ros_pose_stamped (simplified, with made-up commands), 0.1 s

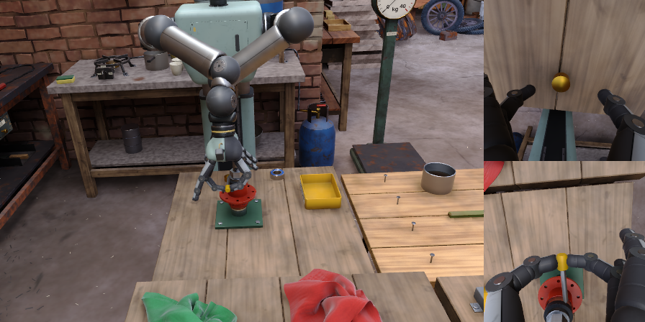R 723 23 950, 28 0 -96, 0 -100 0, 8, tips 0 -16 128, 23 79 145, 0 9 130, -23 79 145. L 381 5 829, 0 0 -100, 4 -100 0, 86, tips 0 56 145, 23 -99 132, 0 -48 147, -23 -101 130. Base. Camera 1661 84 1544, -88 -2 -47, 1 100 -5
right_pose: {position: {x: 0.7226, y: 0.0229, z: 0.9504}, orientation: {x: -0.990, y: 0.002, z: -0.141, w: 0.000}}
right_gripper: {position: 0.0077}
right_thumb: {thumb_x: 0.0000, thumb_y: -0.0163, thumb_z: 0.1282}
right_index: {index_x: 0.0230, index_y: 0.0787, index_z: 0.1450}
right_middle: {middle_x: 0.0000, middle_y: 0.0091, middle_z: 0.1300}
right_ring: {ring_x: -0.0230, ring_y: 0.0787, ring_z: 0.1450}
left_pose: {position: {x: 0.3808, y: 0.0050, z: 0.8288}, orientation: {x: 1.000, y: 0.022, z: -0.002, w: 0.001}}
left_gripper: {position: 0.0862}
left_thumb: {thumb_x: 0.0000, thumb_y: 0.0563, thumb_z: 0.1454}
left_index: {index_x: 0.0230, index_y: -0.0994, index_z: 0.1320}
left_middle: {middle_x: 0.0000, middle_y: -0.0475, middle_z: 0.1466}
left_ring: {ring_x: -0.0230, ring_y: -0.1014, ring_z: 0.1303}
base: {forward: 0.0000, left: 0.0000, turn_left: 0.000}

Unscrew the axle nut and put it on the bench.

right_pose: {position: {x: 0.7158, y: -0.0147, z: 0.9684}, orientation: {x: -0.990, y: 0.003, z: -0.143, w: 0.001}}
right_gripper: {position: 0.0000}
right_thumb: {thumb_x: 0.0000, thumb_y: -0.0072, thumb_z: 0.1231}
right_index: {index_x: 0.0230, index_y: 0.0783, index_z: 0.1451}
right_middle: {middle_x: 0.0000, middle_y: -0.0053, middle_z: 0.1207}
right_ring: {ring_x: -0.0230, ring_y: 0.0783, ring_z: 0.1451}
left_pose: {position: {x: 0.3863, y: 0.0051, z: 0.8331}, orientation: {x: 1.000, y: 0.022, z: -0.001, w: 0.000}}
left_gripper: {position: 0.0689}
left_thumb: {thumb_x: 0.0000, thumb_y: 0.0483, thumb_z: 0.1454}
left_index: {index_x: 0.0230, index_y: -0.1027, index_z: 0.1288}
left_middle: {middle_x: 0.0000, middle_y: -0.0355, middle_z: 0.1466}
left_ring: {ring_x: -0.0230, ring_y: -0.1030, ring_z: 0.1295}
base: {forward: -0.0001, left: 0.0001, turn_left: 0.000}
